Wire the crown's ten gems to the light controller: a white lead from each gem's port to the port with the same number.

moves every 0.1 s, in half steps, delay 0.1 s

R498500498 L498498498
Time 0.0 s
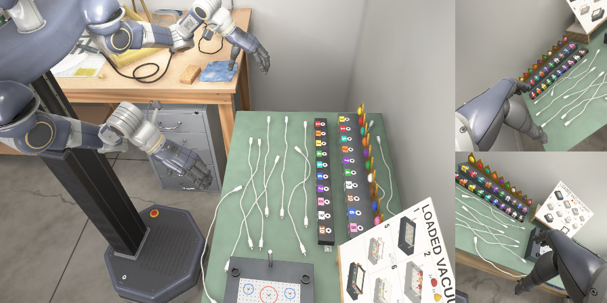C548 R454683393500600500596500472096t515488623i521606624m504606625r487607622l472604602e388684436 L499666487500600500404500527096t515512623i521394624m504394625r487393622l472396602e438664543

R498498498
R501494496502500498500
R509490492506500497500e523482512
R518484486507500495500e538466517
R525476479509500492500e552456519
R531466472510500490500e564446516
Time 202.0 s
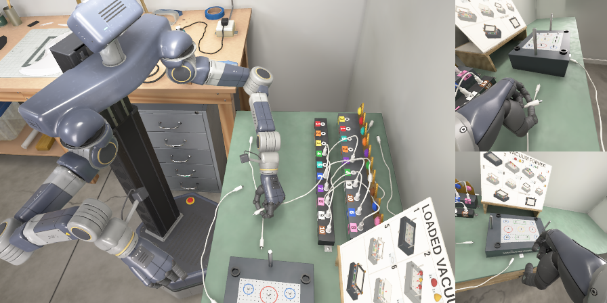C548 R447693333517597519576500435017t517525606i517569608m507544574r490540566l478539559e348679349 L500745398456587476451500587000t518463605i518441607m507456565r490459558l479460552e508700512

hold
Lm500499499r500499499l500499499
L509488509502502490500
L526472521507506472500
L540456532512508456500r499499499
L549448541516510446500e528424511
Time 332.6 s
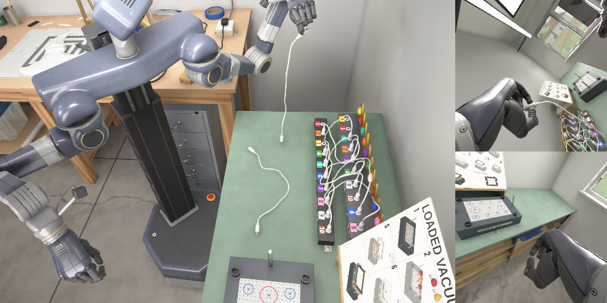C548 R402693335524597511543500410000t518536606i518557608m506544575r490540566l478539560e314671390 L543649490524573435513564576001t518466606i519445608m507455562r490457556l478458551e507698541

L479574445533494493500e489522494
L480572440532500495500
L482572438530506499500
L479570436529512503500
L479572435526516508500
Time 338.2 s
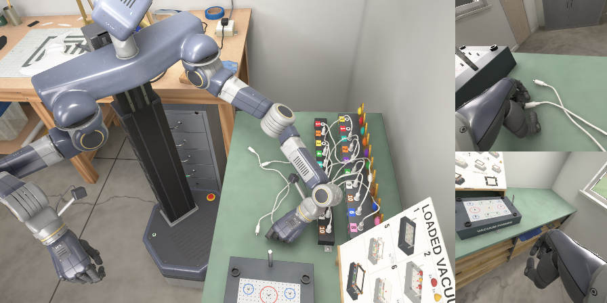C548 R402693335524597511543500410000t518536606i518557608m506544575r490540566l478539560e314671390 L514758388480594527580500560016t517475606i517431608m507457573r490460563l479461559e521699457

L499468504m500500501r500500502l500500501
L499450504r500500502
L501432504r500500502
L500428502
L500434502
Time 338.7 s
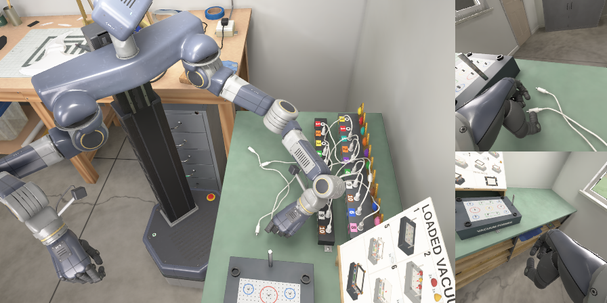C548 R402693335524597511543500410000t518536606i518557608m506544575r490540566l478539560e314671390 L514744388480594527580500560016t517475606i517431608m507457574r490460566l479461560e524695459

L498454502
L498478502
hold
L500498502
hold
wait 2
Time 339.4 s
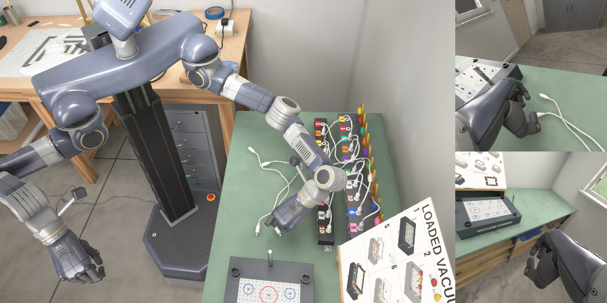C548 R402693335524597511543500410000t518536606i518557608m506544575r490540566l478539560e314671390 L514738388480594527580500560016t517475606i517431608m507457574r490460566l479461560e525693459

L516480522504484497500e517494530
L535462541507464493500
L550446555511450490500
L553440562513442490500
L553438566511436490500e524488597
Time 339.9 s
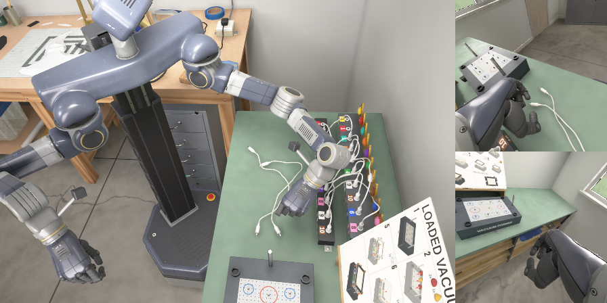C548 R402693335524597511543500410000t518536606i518557608m506544575r490540566l478539560e314671390 L524727398477593527555490583016t517475606i517431608m507457574r490460566l479461560e532692477

L551438567507436491500e516486599
L546440568505436491500e507488594
L544442568503436491500e498492589
L539444567499436492500e492492588
L533444567497436492500e488490587
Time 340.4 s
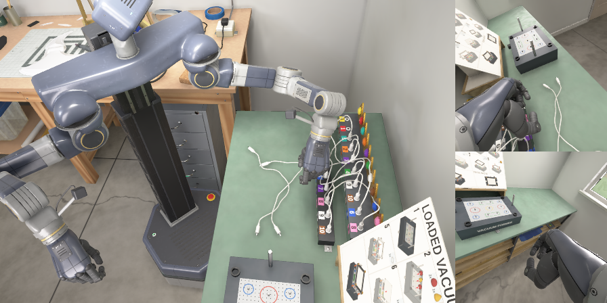C548 R402693335524597511543500410000t518536606i518557608m506544575r490540566l478539560e314671390 L536711415472595513496485599016t517475606i517431608m507457574r490460566l479461560e533690503

L527444568493436493500e481494582
L525446569491438493500e474498579
L521448567489440494500e471498572
L516454562487444494500e470500562
L512462551489452496500e475498547
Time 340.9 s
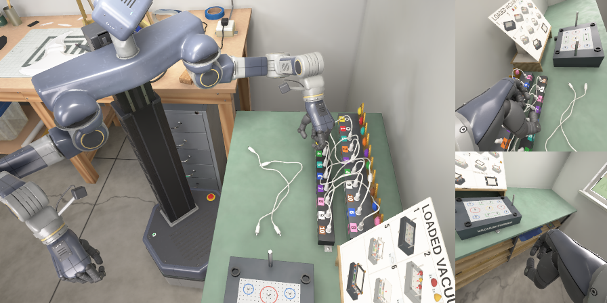C548 R402693335524597511543500410000t518536606i518557608m506544575r490540566l478539560e314671390 L543697433478597489442496581016t517475606i517431608m507457574r490460566l479461560e526689524

L510470539491464497500e481498533
L506482523496480499500
L502494510500492500500
hold
hold
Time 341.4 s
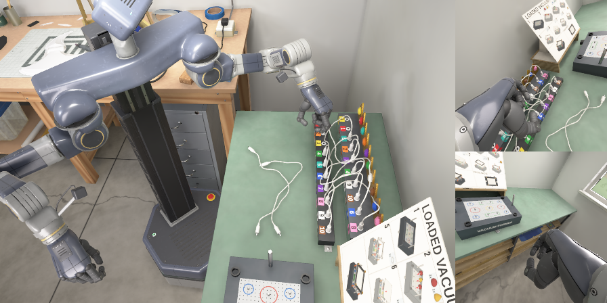C548 R402693335524597511543500410000t518536606i518557608m506544575r490540566l478539560e314671390 L545693438482597481428500569016t517475606i517431608m507457574r490460566l479461560e523689529

L498498500
hold
B500500502
B500499510
B500497522
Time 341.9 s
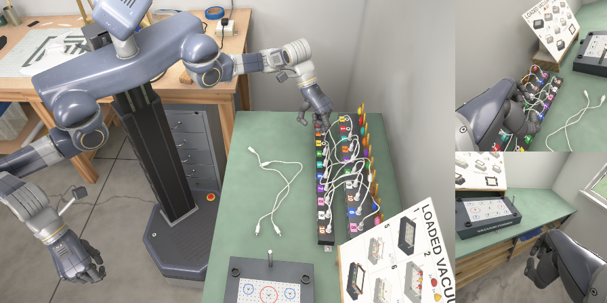C548 R403693335524597511544500410000t518536606i518557608m506544575r490540566l478539560e315671389 L545693439482597481427500569016t517475606i517431608m507457574r490460566l479461560e522688530

B500495534
B499494544
B499493553
B499491561
B500490567
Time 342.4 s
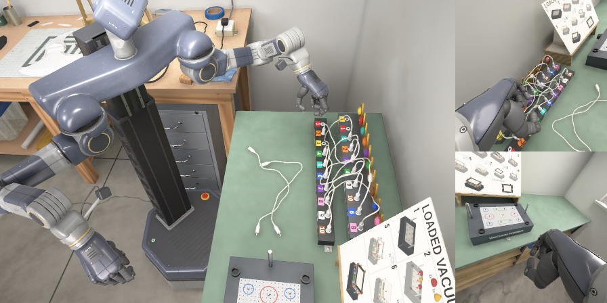C548 R425693334521597515559500420000t518536606i518557608m506544575r490540566l478539560e329671372 L546693462485597478416500555016t517475606i517431608m507457574r490460566l479461560e508688547

B500490572
B500490576
B499490578
B499490577
B499490575
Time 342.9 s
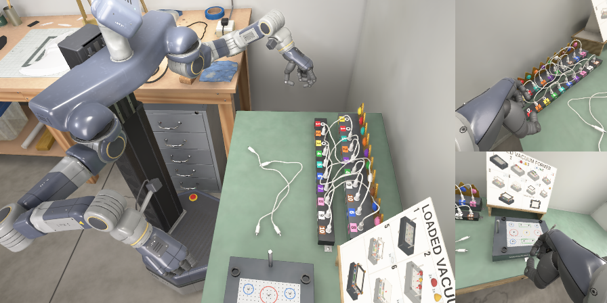C548 R461693341516597521580500440000t518536606i518557608m506544575r490540566l478539560e357671350 L541693498492597475404500529016t517475606i517431608m507457574r490460566l479461560e479688569

B500490572
B500490566
B500492559
B499493551
B499494542
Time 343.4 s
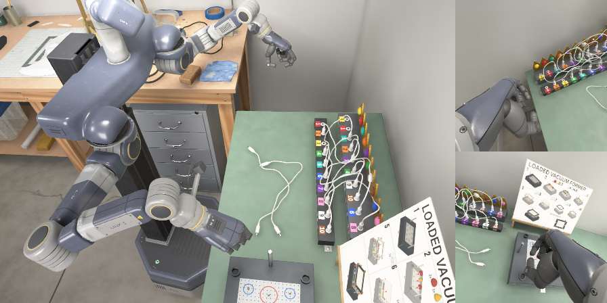C548 R488693354510597524592500461000t518536606i518557608m506544575r490540566l478539560e385671338 L528693526498597474400500505016t517475606i517431608m507457574r490460566l479461560e451689580

B500496531
B500498519
B500499508
hold
hold
